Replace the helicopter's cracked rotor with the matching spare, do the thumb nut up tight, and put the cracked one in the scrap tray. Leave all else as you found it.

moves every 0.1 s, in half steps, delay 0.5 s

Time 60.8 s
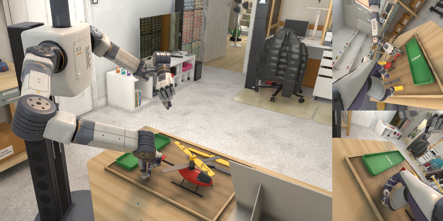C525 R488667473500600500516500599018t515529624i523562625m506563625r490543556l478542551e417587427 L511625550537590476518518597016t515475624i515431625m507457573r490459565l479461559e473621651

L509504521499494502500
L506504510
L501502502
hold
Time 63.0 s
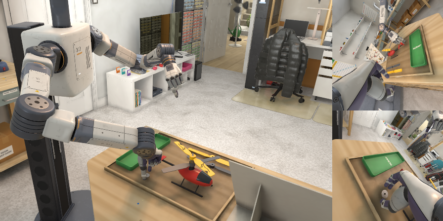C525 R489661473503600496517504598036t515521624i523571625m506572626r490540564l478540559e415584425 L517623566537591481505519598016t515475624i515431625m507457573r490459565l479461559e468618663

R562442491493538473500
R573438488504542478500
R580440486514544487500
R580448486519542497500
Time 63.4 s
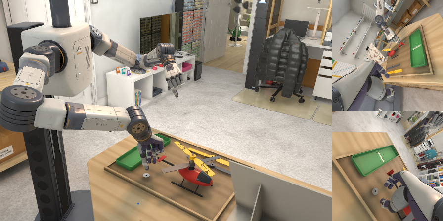C525 R493651473517596477536516592036t515521624i523571625m506572626r490540566l479539559e410578424 L517623566537591481505519598016t515475624i515431625m507457573r490459565l479461559e468617663

R578458485520540501500
R573466488516536500500
R561480489510530501500
R546496491506522500500
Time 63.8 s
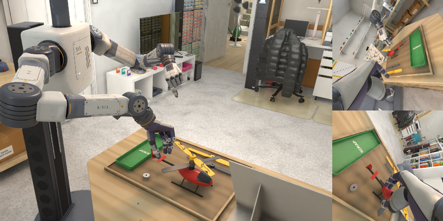C525 R510636470524592468567508574036t515521624i523571625m506572626r490540566l479539560e414576425 L517623566538591481505519598016t515475624i515431625m507457573r490459565l479461559e468617663

R526510496502514499500e522500510
R509516498e509500504
R500510500e500500500
hold
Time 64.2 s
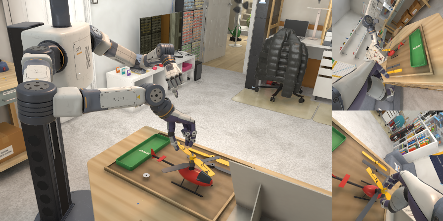C525 R525629467516595474584501554036t515521624i523571625m506572626r490540566l479539560e425576428 L517623566538591481505519598016t515475624i515431625m507457573r490459565l479461559e468617663

hold
hold
hold
R502514499500504500500t500502500m500498499
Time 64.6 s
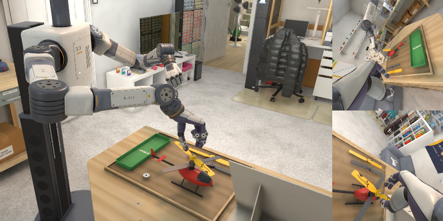C525 R528631467514596474587500549036t515521624i523572625m506572626r490540566l479539560e428576430 L517623566538591481505519598016t515475624i515431625m507457573r490459565l479461559e468617663

R505530497500508500500t500507499i500498500m500496499r500500498l500500498
R504536499500508500500t500502500i500500501m500499500r499500500l500499500
R502532499500506500500t500505499i500498500m500497499r500500499l500500499
R501524498t500500501i501500500m501500500r500500501l500500501
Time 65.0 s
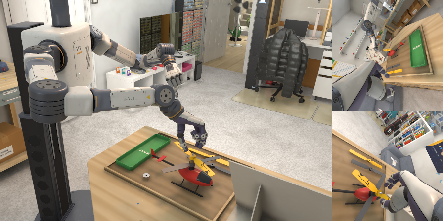C525 R528631467515596474587500549036t515521624i523572625m506572626r490540566l479539560e428576429 L517623566537591481505519598016t515475624i515431625m507457573r490459565l479461559e468617663

R500516500t500505499i500497499m500497499r500500499l500500499
R500508500t500499500i500499500m500500501r500500501l500500501
Rt500497501
R500500500t500496501
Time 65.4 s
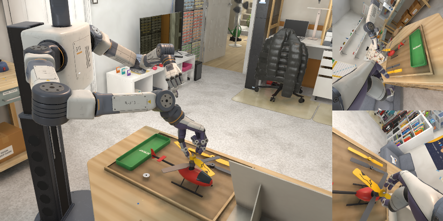C525 R529638466513596474590500544030t515526624i524571626m506570625r490540565l479539559e429578430 L517623566537591481505519598016t515475624i515431625m507457573r490459565l479461559e468617663

hold
Rt500505500i500496500m500495500
R500500500500498500500
Rt500505500i500496500m500495500
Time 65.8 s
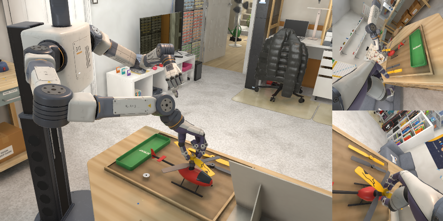C525 R529640466513596474590500544029t515525624i524569625m506569625r490540566l479539560e429579430 L517623566537591481505519598016t515475624i515431625m507457573r490459565l479461559e468617663

R500500500500498500500t500505500i500496500m500495500
R500500500500496500500t500504500i500496500m500495500
Rt500502500i500496500m500495500
R500500500500496500500t500499499i500495500m500500499
Rt500505499i500499500m500498499
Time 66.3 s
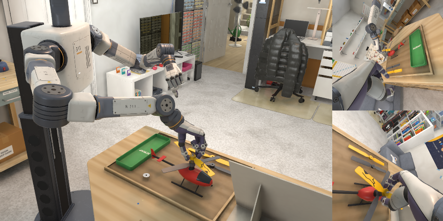C525 R529640466513596474590500545022t515529624i524566625m506565625r490540566l479539560e429579430 L517623566537591481505519598016t515475624i515431625m507457573r490459565l479461559e468617663

R500500500500498500500t501511497i499498499m500496498r500500498l500500498
Rt501515496i499497498m500494498r500500497l501500497
Rt501511497m500495498
Rt500509498r500500497l501501497
